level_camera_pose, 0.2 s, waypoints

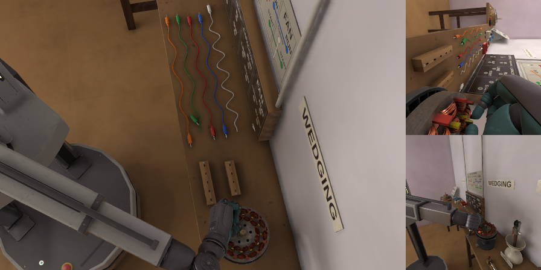R 96 1202 207, 70 66 26, -30 -6 95, 0, tips 18 35 104, 19 59 104, 7 34 82, -8 30 73, -17 31 64. Base. Camera 1342, 0 94 35, 100 0 0
R524801302570566526470494595000t500500500i500500500m500500500r500500500l500500500 B500500500

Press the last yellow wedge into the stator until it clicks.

R524799302569567526470493595000t500502500m500501503r499501503l500500503
